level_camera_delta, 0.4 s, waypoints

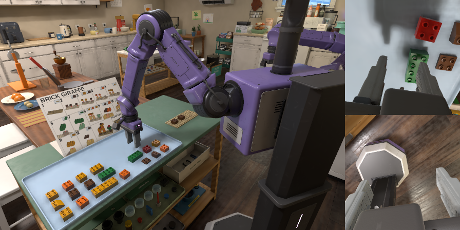R 501 327 1049, 0 100 0, 94 0 33, 94. L -189 551 787, 0 100 1, 75 0 -66, 44. Base. Camera 618, -1 46 89, 100 2 0

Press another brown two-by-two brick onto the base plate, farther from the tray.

R500500500500500500500 L407501368499500501500 B500500500
